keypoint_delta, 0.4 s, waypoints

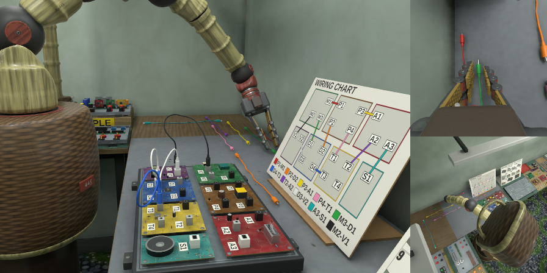R 234 324 1131, 34 83 -45, -94 31 -15, 21. Base. Camera 1160, 0 26 97, 100 -1 0

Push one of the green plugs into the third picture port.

R502506497501500499501500499 B500500500
